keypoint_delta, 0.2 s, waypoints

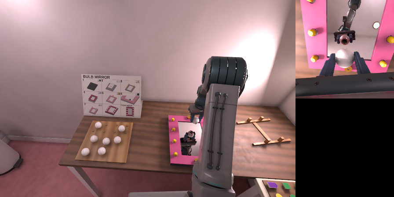R 299 678 560, 0 100 0, -99 0 -10, 41. Base. Camera 782, 0 67 75, 100 0 0

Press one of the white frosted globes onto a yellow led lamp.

R549494520462500496541500504 B500500500
